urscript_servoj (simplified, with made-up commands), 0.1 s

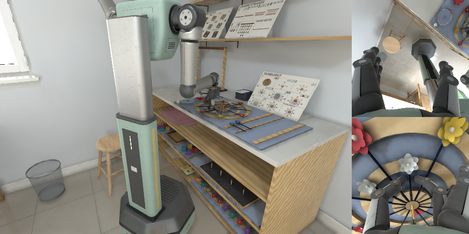R joints -1 -5 1 98 0 -92 -40, 474 -197 833, 8 8 -99, 77 63 11, 18, tips 0 -19 145, 23 99 132, 0 17 146, -23 96 135. L joints 161 52 -139 121 -84 39 -127, 410 331 1314, 0 0 -100, 0 -100 0, 126, tips 0 76 145, 23 -74 147, 0 -74 147, -23 -74 147. Torso joints 888. Base. Camera -786 -691 1308, 78 50 -38, 54 -84 -2
right: servoj([-0.0211, -0.0822, 0.0207, 1.7069, -0.0061, -1.6058, -0.7024])
right: rq_move(219)
right: set_thumb([0.000, -0.019, 0.145])
right: set_index([0.023, 0.099, 0.132])
right: set_middle([0.000, 0.017, 0.146])
right: set_ring([-0.023, 0.096, 0.135])
left: servoj([2.8162, 0.9082, -2.4210, 2.1135, -1.4619, 0.6804, -2.2125])
left: rq_move(0)
left: set_thumb([0.000, 0.076, 0.145])
left: set_index([0.023, -0.074, 0.147])
left: set_middle([0.000, -0.074, 0.147])
left: set_ring([-0.023, -0.074, 0.147])
set_torso([0.888])
set_base([0.000, 0.000, 0.0000])

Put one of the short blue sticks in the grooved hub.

right: servoj([-0.0206, -0.0823, 0.0202, 1.7242, -0.0065, -1.6236, -0.7015])
right: rq_move(220)
right: set_thumb([0.000, -0.018, 0.145])
right: set_index([0.023, 0.102, 0.130])
right: set_ring([-0.023, 0.103, 0.129])
set_base([0.000, 0.000, 0.0002])
